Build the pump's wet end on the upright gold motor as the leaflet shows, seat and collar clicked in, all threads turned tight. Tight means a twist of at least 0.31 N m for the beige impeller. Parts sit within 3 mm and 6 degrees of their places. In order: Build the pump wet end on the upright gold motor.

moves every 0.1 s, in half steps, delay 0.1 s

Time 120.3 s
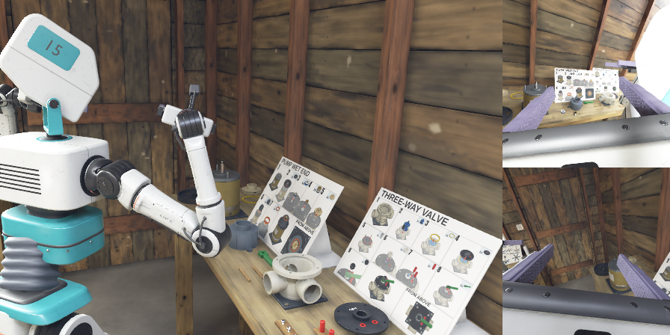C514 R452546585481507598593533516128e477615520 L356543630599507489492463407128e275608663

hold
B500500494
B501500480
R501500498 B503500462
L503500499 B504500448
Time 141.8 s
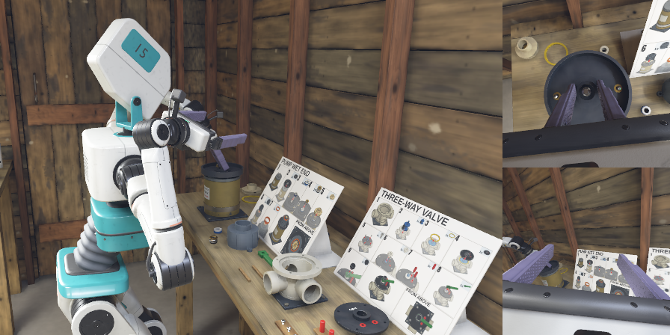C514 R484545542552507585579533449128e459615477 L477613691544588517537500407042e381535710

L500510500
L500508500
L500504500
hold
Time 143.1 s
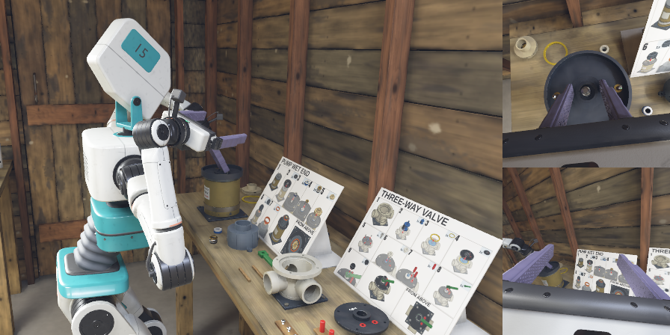C514 R484545542552507585579533449128e459615477 L477614691544588518537500407057e382535710

L500494500
L500472500
L499448499
L490430490
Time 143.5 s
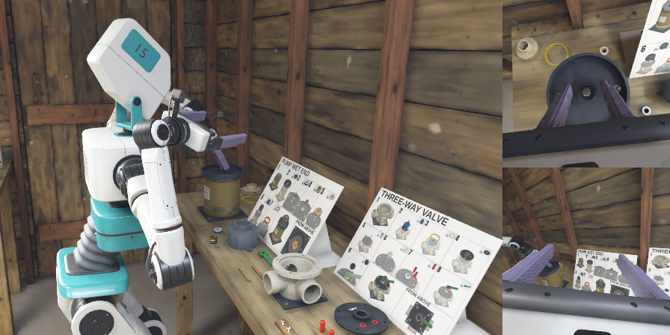C514 R484545542552507585579533449128e459615477 L477608691544588518537500407057e380534710

L481422479
L467426465
L458434454
L454440447e473482482
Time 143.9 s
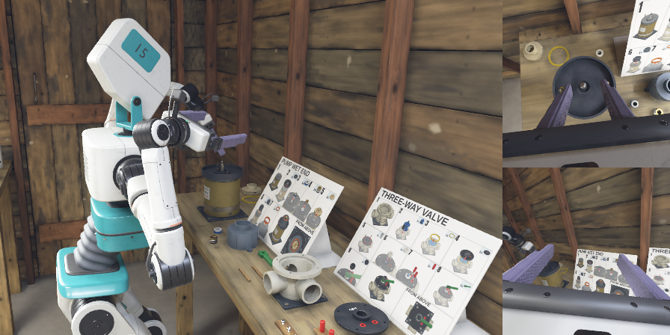C514 R484545542552507585579533449128e459615477 L470592684545588518537500407057e373529706

L454446447e476484482
L460454455e477486481
L465464461e481488482
L473476468
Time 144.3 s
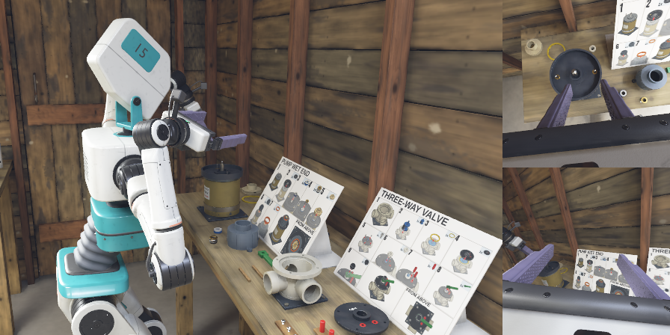C514 R484546542552507585579533449128e459615477 L461582673545588518537500407057e368526702

L478488476
L487494487
hold
hold
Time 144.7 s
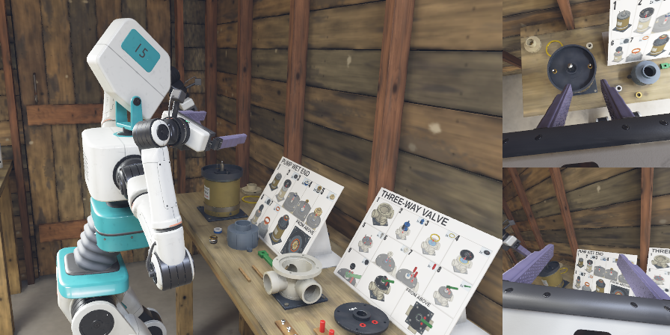C514 R484545542552507585579533449128e459615477 L458580670544588518537500407057e366525700

hold
hold
hold
L503500500
hold
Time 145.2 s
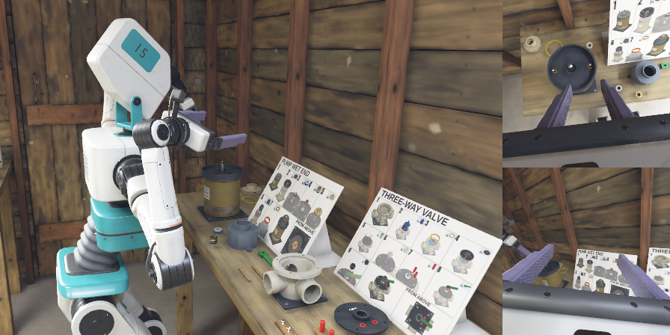C514 R484545542552507585579533449128e459615477 L458580670544588517537500407057e366525700

hold
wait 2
L500500503500498500500
L499496510499496499500
L495490520499494496500
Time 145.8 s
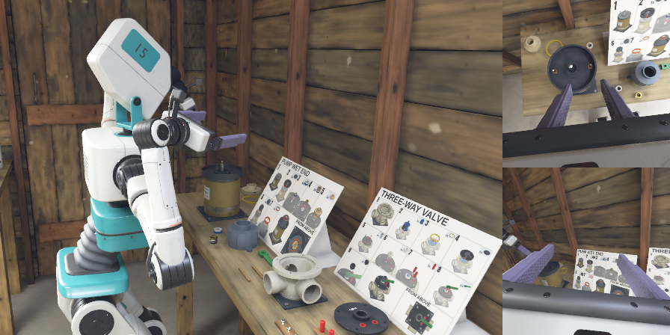C514 R484546542552507585579533449128e459615477 L458579671544588518539499408057e366526700

L492486528497492494500
L488484536497490494500e468514508
L487482543496488493500e460518506
L481480548496486490500e455526512
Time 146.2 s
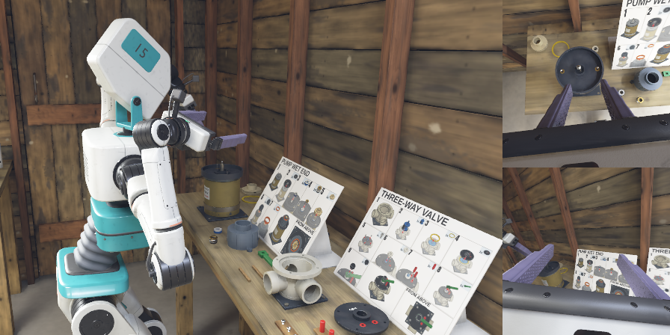C514 R484546542552507585579533449128e459615477 L456576679547586519545495411057e359529703

L478480554493486487500e452534515
L475484557490486487500e449540515
L471488558489486489500e452548518
L470490557489486489500e455556520
